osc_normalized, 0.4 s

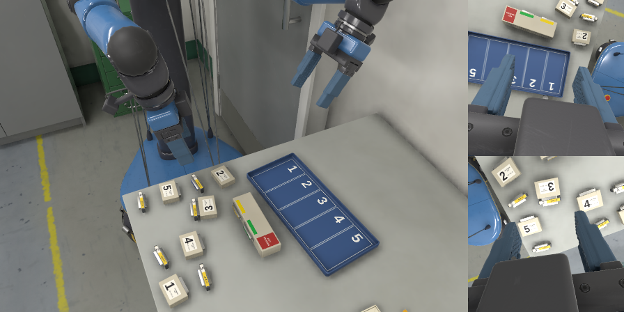R 614 -69 219, 3 26 -97, 99 -14 0, 63. L 622 191 293, 14 -55 -82, -97 -24 0, 68. Camera 1178 -143 769, -66 21 -72, 31 95 -1

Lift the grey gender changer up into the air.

[0.003, 0.002, -0.249, 0.000, 0.000, 0.000, -0.34, -0.002, 0.002, -0.245, 0.000, 0.000, 0.000, -0.45]
